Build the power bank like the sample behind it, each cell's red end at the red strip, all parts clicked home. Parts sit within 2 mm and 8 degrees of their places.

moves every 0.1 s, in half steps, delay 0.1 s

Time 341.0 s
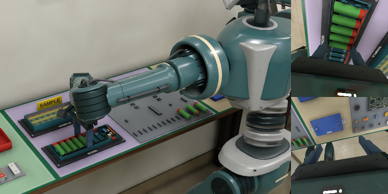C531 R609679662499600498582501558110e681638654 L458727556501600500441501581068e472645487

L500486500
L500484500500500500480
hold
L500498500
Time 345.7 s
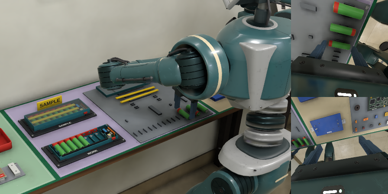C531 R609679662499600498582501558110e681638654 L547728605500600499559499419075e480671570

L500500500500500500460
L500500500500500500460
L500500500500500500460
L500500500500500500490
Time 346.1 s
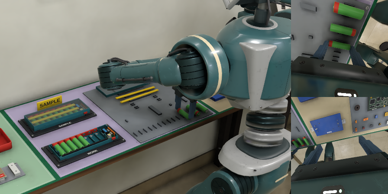C531 R609679662499600498582501558110e681638654 L547728605500600499559499419063e480671570

L500500500500500500490
L500500500500500500490
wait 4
L500478500
L496458498
L482458491
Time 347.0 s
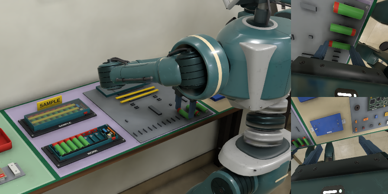C531 R609679662499600498582501558110e681638654 L546726605500600499559499419063e480671570

L461470479
L437480466
L417486455
L400490444
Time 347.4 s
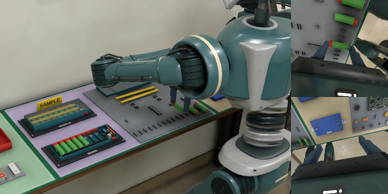C531 R609679662499600498582501558110e681638654 L539719601500600499559499419063e473666563

L388492438
L384494437
L382496436
L384498437
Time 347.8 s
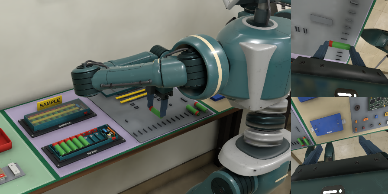C531 R609679662499600498582501558110e681638654 L516718589501600499559499419063e463659536

L384500437
L383502434
L383504434
L382506436
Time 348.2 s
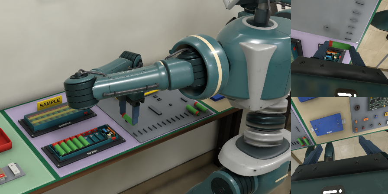C531 R609679662499600498582501558110e681638654 L492718576501600499559499419063e464651507

L387510440
L407512449
L432512461
L456512477
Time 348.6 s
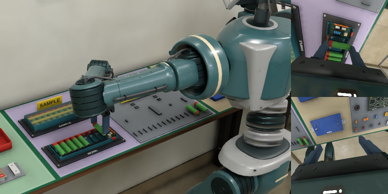C531 R609679662499600498582501558110e681638654 L467720562501600499559499419063e470645489

L472512485
L488510492
L497504496
hold
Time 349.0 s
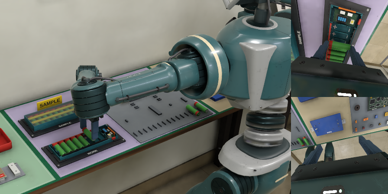C531 R609679662499600498582501558110e681638654 L462722559501600499559499419063e471644488

hold
hold
hold
L501498503
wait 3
L500508500
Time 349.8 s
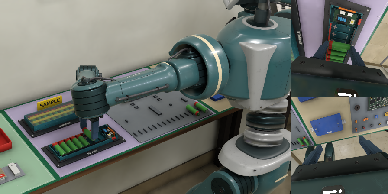C531 R609679662499600498582501558110e681638654 L462722560501600499559499419063e471644488

L499514502
L500514500
L501508498
L502508496
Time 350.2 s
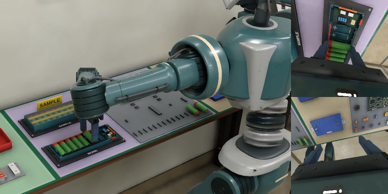C531 R609679662499600498582501558110e681638654 L462724560501600499559499419063e470645489

L501510498
L500512500
L499510502
hold
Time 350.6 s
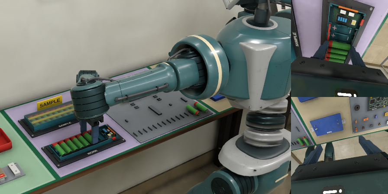C531 R609679662499600498582501558110e681638654 L462726560501600499559499419063e470645489

hold
L500500500
hold
L500500500500498500510
L500500500500498500505
hold
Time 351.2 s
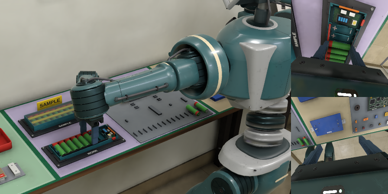C531 R609679662499600498582501558110e681638654 L462727560501600499559499419067e470645490

hold
L500498500
L500490500
L500482500
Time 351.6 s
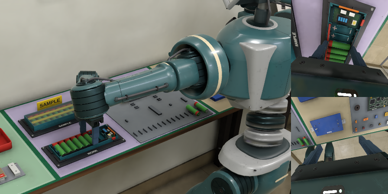C531 R609679662499600498582501558110e681638654 L462726560501600499559499420068e470645490

L500486500
hold
hold
L500500500500500500480
hold
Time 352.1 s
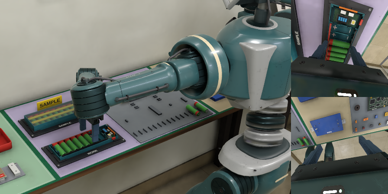C531 R609679662499600498582501558110e681638654 L462724560501600499559499420067e470645489

hold
hold
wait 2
L500502500
L500512500
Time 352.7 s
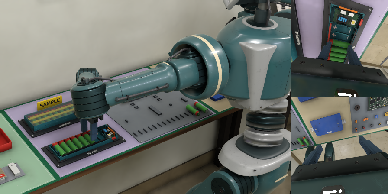C531 R609679662499600498582501558110e681638654 L462724560501600499559499420048e470645489

L501522503
L501528503
L500530500
L500534500
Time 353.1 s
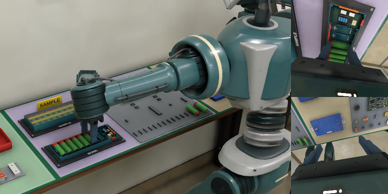C531 R609679662499600499581501558110e681638654 L462726560500600499559499420048e470645490

hold
hold
L500508500
L504486502
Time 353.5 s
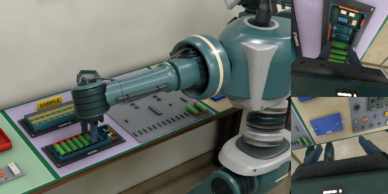C531 R610679662499600499582502558110e681638654 L462726560500600499559499420048e470646490

L519474511
L540468523502500501527
L563478536
L580486546e479508541
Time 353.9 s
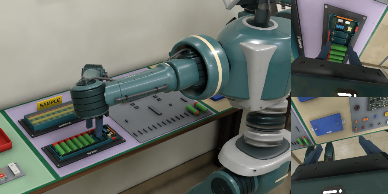C531 R609679662499600499582501558110e681638654 L470721564500600500559500420059e469646491

L596490554
L606490561
L612496562
L612496564
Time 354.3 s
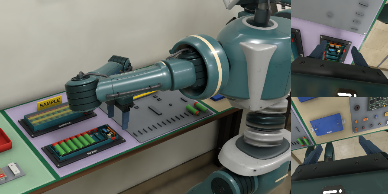C531 R609679662499600499582501558110e681638654 L488719575500600500559500419075e465649502

L612498564
L612498564e496534635
L612500564
L612502564
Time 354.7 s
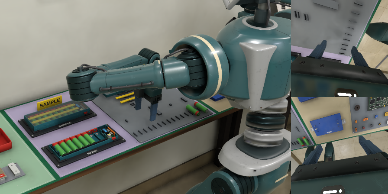C531 R609679662500600499582501558110e681638654 L512719588500600500559500419075e462657528

L612504564
L613504564501502498500
L612506564
L609510560
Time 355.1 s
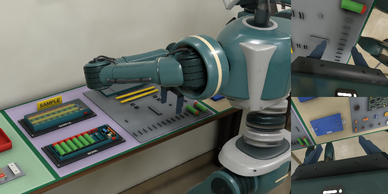C531 R609679662500600499582501558110e681638654 L536719601500600499559499419075e470665558

L592510550
L568510539
L544512525
L528514515
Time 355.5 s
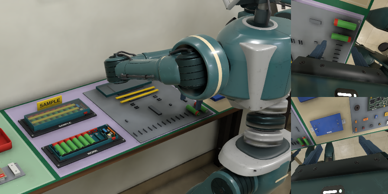C531 R609679662500600499582501558110e681638654 L554722611500600499559500419075e486670578

L513510506
hold
L499500502500500500500
hold
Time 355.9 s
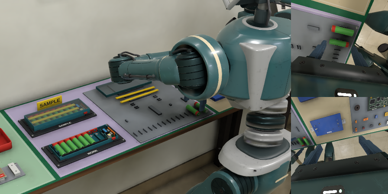C531 R609679662499600499582501558110e681638654 L556723612500600500559500419075e488671579

hold
L498506499
L498514499
L500522500
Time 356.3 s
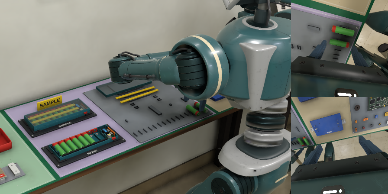C531 R609679662499600498582501558110e681638654 L556724612500600499559500419075e488671579

L500524500
L501518498
hold
L500500500
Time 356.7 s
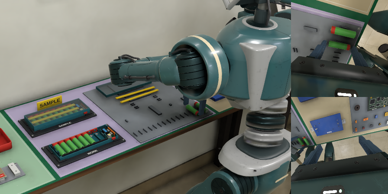C531 R609679662499600498582501558110e681638654 L556728612500600499558500419075e488673579

L500498500500500500460
L500498500500500500460
L500500500500500500460
L500500500500500500460
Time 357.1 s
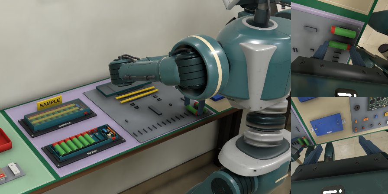C531 R609679662499600498582501558110e681638654 L556728612500600499559500419064e488673579

L500500500500500500490
L500500500500500500490
L500500500500500500490
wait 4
L500478500
L498458499500496500500
L484456492500480500500
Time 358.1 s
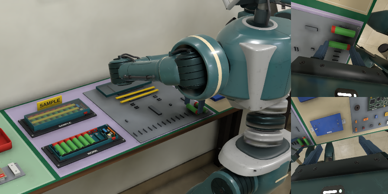C531 R609679662499600498582501558110e681638654 L556724612500600500559500419063e488671579

L463470480500458500500
L440480467500430500500
L425488458498412499500
L409490449498402499500
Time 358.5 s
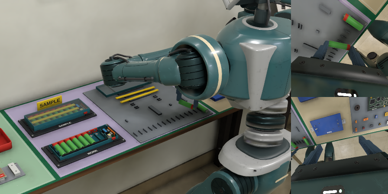C531 R609679662499600498582501558110e681638654 L547719607500600500584500446063e482670573

L399492442499400502500
L394494439499402502500
L391496440500400500500
L391498440498400499500e463472363
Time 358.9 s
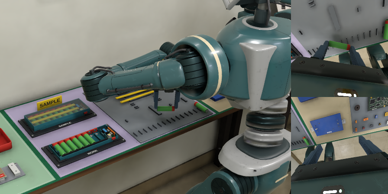C531 R609679662499600498582501558110e681638654 L525717595501600500599499516063e469670550

L393500441497400501500e474462368
L391500440497400501500
L393502441499402502500
L391502440499400502500
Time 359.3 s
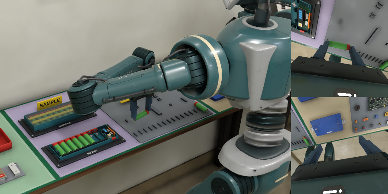C531 R609679662499600498582501558110e681638654 L502717583501600499563500578063e463663522

L393504441500400500500
L391506440500400500500
L395510442499402502500
L415510451499406502500
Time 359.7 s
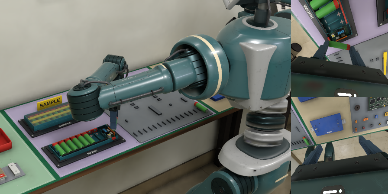C531 R609679662499600498582501558110e681638654 L477719569501600500486500599063e468651495

L436512463500414500500
L457512478500440500500
L474512485500464500500
L487508494499484502500
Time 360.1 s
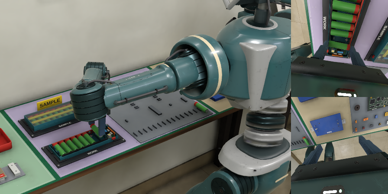C531 R609679662499600498582501558110e681638654 L467721564502600500445501583063e470648491

hold
L502500501500500500500
hold
L500502500
L500508500
